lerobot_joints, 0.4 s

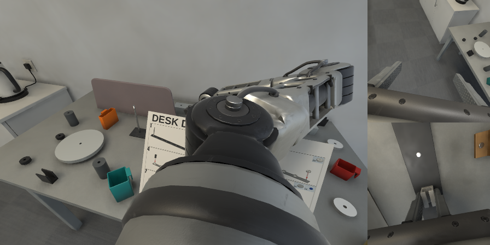R joints 90 133 -116 110 -100 65 -20, 98 -563 775, 0 0 -100, -1 -100 0, 23. L joints 151 70 -129 116 -75 55 14, 471 249 1127, 62 -36 -70, -50 -87 0, 110. Torso joints 363. Base. Head -75 38. Camera 62 -83 1248, 20 -76 -62, -97 -26 0
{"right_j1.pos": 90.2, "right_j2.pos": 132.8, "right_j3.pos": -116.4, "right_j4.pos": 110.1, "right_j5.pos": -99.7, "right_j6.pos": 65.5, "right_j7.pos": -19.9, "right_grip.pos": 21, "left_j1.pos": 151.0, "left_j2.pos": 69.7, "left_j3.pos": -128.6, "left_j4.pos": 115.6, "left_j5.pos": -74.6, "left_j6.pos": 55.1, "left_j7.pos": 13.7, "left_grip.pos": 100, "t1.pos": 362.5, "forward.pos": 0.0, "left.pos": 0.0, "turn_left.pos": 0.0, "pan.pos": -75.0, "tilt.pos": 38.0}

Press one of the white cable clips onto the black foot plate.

{"right_j1.pos": 90.5, "right_j2.pos": 132.1, "right_j3.pos": -118.0, "right_j4.pos": 109.2, "right_j5.pos": -100.1, "right_j6.pos": 64.2, "right_j7.pos": -19.9, "right_grip.pos": 12, "left_j1.pos": 151.0, "left_j2.pos": 69.4, "left_j3.pos": -128.6, "left_j4.pos": 115.5, "left_j5.pos": -74.6, "left_j6.pos": 55.0, "left_j7.pos": 13.8, "left_grip.pos": 100, "t1.pos": 362.4, "forward.pos": -0.1, "left.pos": 0.0, "turn_left.pos": 0.0, "pan.pos": -75.0, "tilt.pos": 38.0}
